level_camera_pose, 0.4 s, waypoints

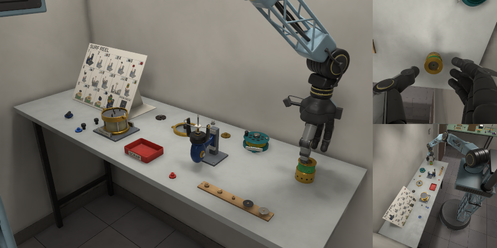R 382 511 870, -1 100 0, 58 1 81, 75, tips 0 -50 176, 30 48 178, 0 48 178, -30 47 178. Base. Camera 619, 0 44 90, 100 0 0
R595628467499600500558501581075t500500500i500500500m500500500r500500500 B500500500

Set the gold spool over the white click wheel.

R595638467499600500558501581074
